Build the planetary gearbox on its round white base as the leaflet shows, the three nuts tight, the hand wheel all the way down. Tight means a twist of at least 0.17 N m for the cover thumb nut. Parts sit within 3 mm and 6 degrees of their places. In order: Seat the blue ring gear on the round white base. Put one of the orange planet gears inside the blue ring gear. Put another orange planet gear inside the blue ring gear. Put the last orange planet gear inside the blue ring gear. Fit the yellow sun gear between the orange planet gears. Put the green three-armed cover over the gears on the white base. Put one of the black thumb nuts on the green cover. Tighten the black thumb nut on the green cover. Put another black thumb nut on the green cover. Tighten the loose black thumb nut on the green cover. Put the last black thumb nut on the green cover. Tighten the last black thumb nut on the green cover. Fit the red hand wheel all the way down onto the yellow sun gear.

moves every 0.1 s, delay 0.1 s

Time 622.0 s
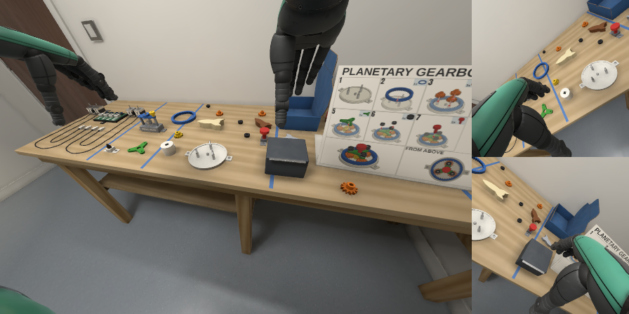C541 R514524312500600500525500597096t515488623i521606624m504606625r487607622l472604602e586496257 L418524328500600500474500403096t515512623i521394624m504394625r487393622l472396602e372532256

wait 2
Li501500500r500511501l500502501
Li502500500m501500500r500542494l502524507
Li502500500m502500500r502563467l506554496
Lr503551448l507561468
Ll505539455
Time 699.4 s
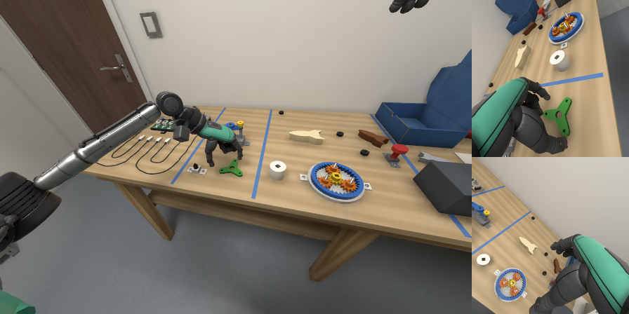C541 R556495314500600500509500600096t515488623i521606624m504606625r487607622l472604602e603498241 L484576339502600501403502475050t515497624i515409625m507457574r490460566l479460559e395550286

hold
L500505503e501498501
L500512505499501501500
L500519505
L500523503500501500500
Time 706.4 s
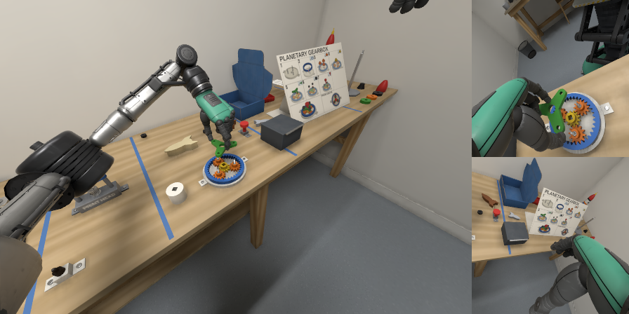C541 R556495314500600500509500600096t515488623i521606624m504606625r487607622l472604602e603498241 L480562344500600500428500569038t515490625i515418625m507456567r490459559l478459553e419541301

L499502500500502500500
L499505500500504500500
L499509500500507500500e502499501
L498512501499509499500e503496501
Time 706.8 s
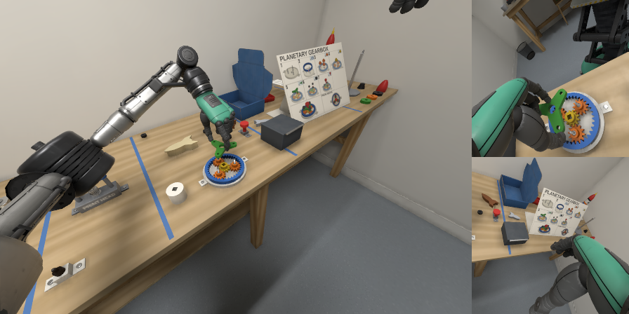C541 R556495314500600500509500600096t515488623i521606624m504606625r487607622l472604602e603498241 L480563344500600500429500571038t515490625i515418625m507456567r490459559l478459553e419541301

L498513501499509499500e503496501
L499513500499508500500e503497501
L499512500500505500500e501499501
L500509500e499500500
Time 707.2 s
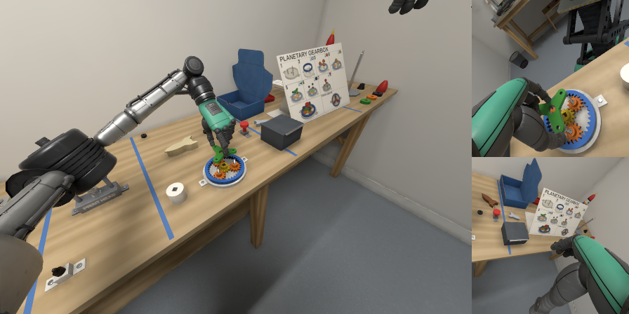C541 R556496314500600500509500600096t515488623i521606624m504606625r487607622l472604602e603498241 L480569344501600499439501579038t515490625i515418625m507456567r490459559l478459553e421540302

L500505500e499499500
hold
hold
hold
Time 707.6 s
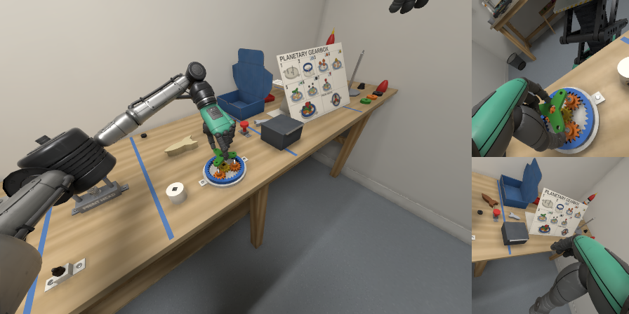C541 R556495314500600500509500600096t515488623i521606624m504606625r487607622l472604602e603498241 L480572344501600499440501580038t515490625i515418625m507456567r490459559l478459553e420540302

L501500499501501501500t501494500i500506500
L501502499502502502500
L501504499
L501506499
L500505500
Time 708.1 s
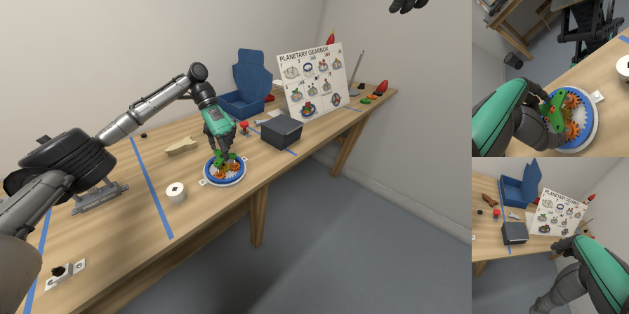C541 R556495314500600500509500600096t515488623i521606624m504606625r487607622l472604602e603498241 L480572344499600501442499581038t516490625i515418626m507456567r490459559l478459553e420540302

L499503500
hold
hold
hold
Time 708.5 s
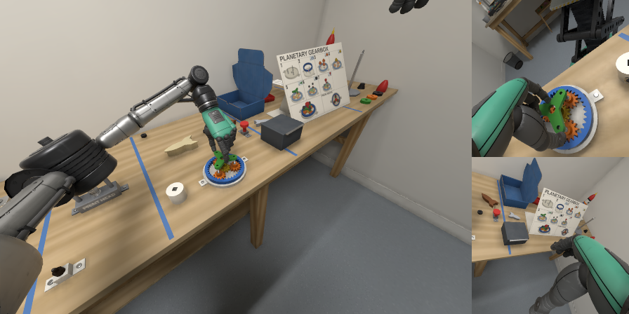C541 R556495314500600500509500600096t515488623i521606624m504606625r487607622l472604602e603498241 L480574344499600500442499581038t516490625i515418626m507456567r490459559l478459553e420540302

hold
L501500500499501500500
L501502500499502500500
L501505499
L500507499
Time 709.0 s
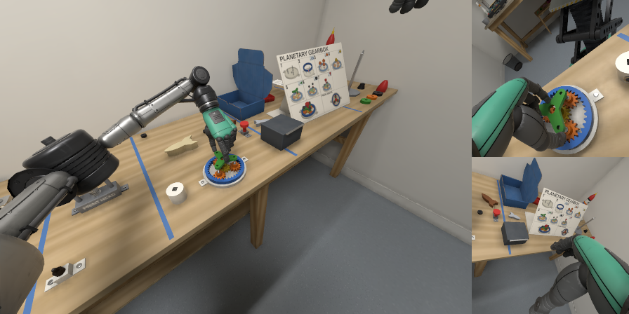C541 R556495314500600500509500600096t515488623i521606624m504606625r487607622l472604602e603498241 L480575344499600500443500582038t516490625i515418626m507456567r490459559l478459553e421540302

L500505500
L500502500
hold
hold
L500504499501500500500t499493499
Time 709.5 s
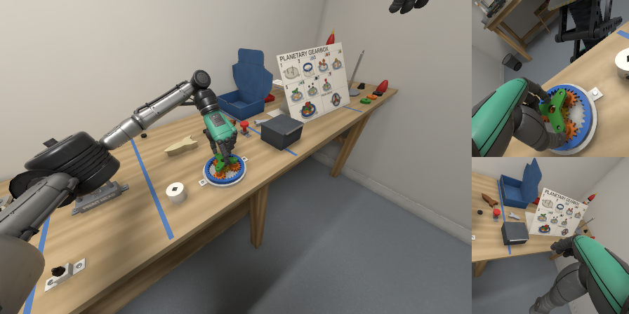C541 R556495314500600500509500600096t515488623i521606624m504606625r487607622l472604602e603498241 L480577344499600500443500582038t516490625i515418626m507456567r490459559l478459553e421541302

L500508499
L499508499
L500504500
hold
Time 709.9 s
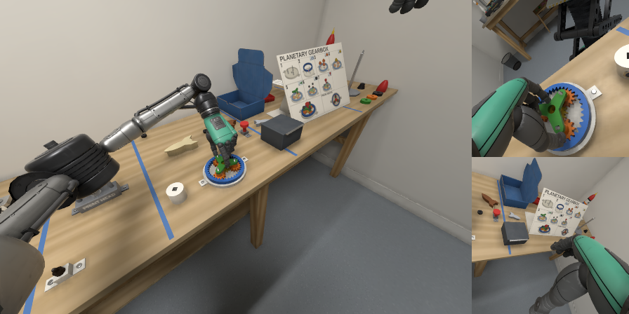C541 R556495314500600500509500600096t515488623i521606624m504606625r487607622l472604602e603498241 L480579344499600500443499582038t515490624i515418626m507456567r490459559l478459553e421543301

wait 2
Lt500497500i500503500
Lt501500500i500501500
Lt500501500i500499500
Lt500502500i500498500
Lt500502500i500497500
Lt500503500i500497500
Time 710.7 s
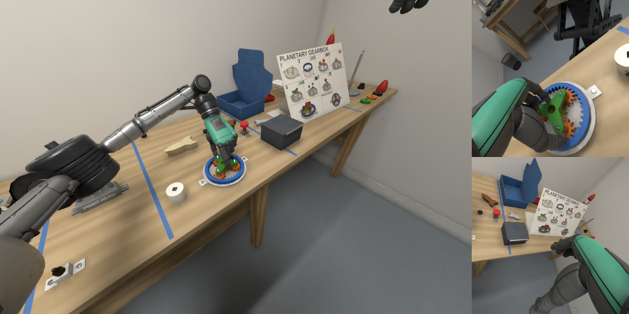C541 R556495314500600500509500600096t515488623i521606624m504606625r487607622l472604602e603498241 L480580344499600500443499582040t516491624i515417626m507456567r490459559l478459553e421543302

Lt499504500i500495500m500501503r500500502l500500502
Lm500501505r500502503l500500503
Lm500500505r500502503l501502505
Lt500501500m500500504r500501503l501502503
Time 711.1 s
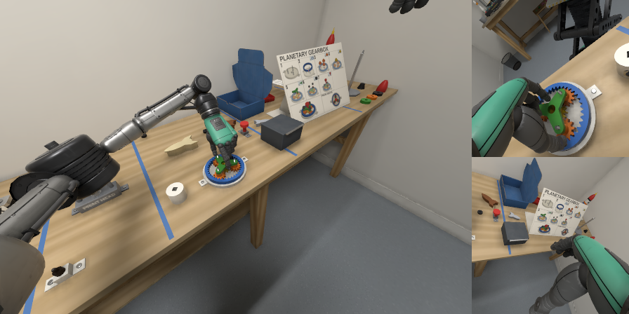C541 R556495314500600500509500600096t515488623i521606624m504606625r487607622l472604602e603498241 L480580344499600500443499582046t515495624i515412626m507457569r490459561l478459555e421543302

Ll501501503
Lm500500502r500500502l500500502
L500496500r500500502
L500491499
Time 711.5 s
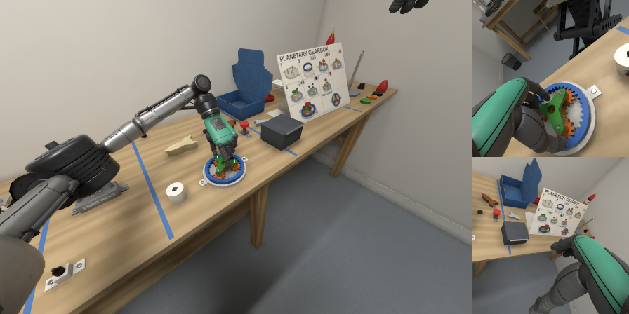C541 R556495314500600500509500600096t515488623i521606624m504606625r487607622l472604602e603498241 L480580344499600500443499582047t515496624i515411626m507456574r491461564l479461559e421543302

L500483499r500499501
L500474500
L500470500
L500472500e501484502
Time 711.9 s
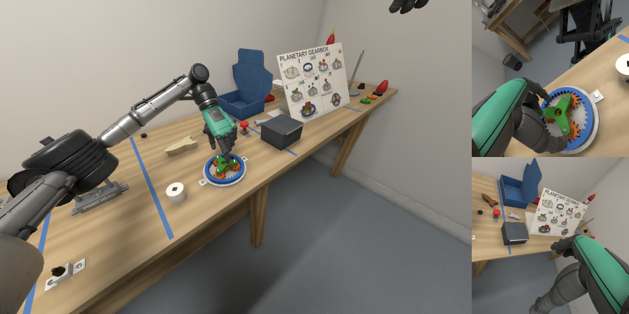C541 R556495314500600500509500600096t515488623i521606624m504606625r487607622l472604602e603498241 L480571344499600501443499582047t515496624i515411626m507456574r491460565l479461560e421540302

L500479500e500484501
L500485500e499487500
L500491500
hold
